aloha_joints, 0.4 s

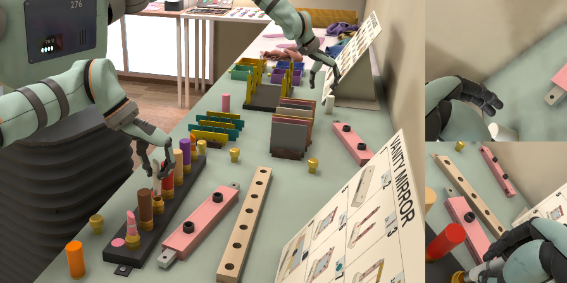R joints 58 51 -61 130 63 -94 92, 422 -79 110, 0 0 -100, 91 41 0, 8, tips 12 29 105, 19 50 105, 5 50 105. L joints 90 94 -119 80 85 -29 66, 503 615 111, 0 -1 -100, -82 -57 1, 49, tips 13 -8 105, 20 -70 106, 5 -70 105. Torso joints 222. Base. Camera 889 -613 513, -48 76 -43, 84 54 1
[1.573, 1.641, -2.073, 1.400, 1.484, -0.512, 1.148, 0.61, 0.013, -0.008, 0.105, 0.020, -0.070, 0.106, 0.005, -0.070, 0.105, 1.018, 0.888, -1.069, 2.277, 1.096, -1.642, 1.605, 0.10, 0.012, 0.029, 0.105, 0.019, 0.050, 0.105, 0.005, 0.050, 0.105, 0.222, 0.000, 0.000, 0.000]

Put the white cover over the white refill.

[1.381, 1.514, -1.987, 1.060, 1.890, -0.429, 0.737, 0.60, 0.013, -0.008, 0.105, 0.020, -0.069, 0.105, 0.005, -0.070, 0.105, 1.017, 0.890, -1.069, 2.279, 1.096, -1.642, 1.606, 0.00, 0.012, 0.039, 0.101, 0.019, 0.047, 0.104, 0.005, 0.043, 0.102, 0.222, 0.000, 0.000, 0.000]
